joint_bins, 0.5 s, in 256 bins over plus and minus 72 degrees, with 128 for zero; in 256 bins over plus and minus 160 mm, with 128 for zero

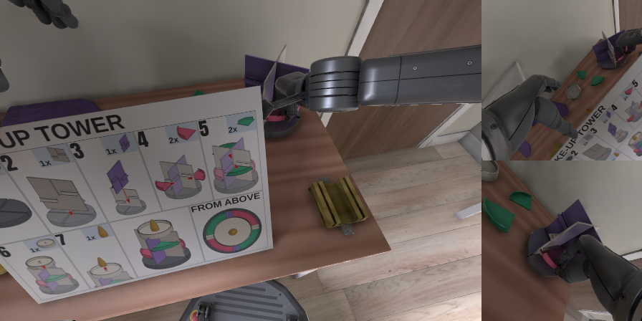R joints 117 28 -114 110 51 -56 73, 548 -43 82, 18 -7 -98, 90 42 14, 1, tips 14 35 125, 24 50 126, 7 52 126, -10 43 56, -22 42 51. L joints 17 123 38 124 116 -78 50, 348 261 348, 0 0 -100, -100 0 0, 96, tips 15 12 123, 21 -106 124, 4 -106 125, -13 -107 122, -28 -104 102. Torso joints 185. Base. Head 7 48. Camera 147 11 474, 54 8 -84, 12 -99 -2

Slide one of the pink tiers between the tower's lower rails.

128 128 128 128 128 128 128 49 129 120 129 129 141 129 128 139 128 128 126 131 128 128 130 128 128 128 128 128 128 128 255 128 128 128 128 128 128 128 128 128 128 128 128 128 128 128 128 128 128 128 128 128
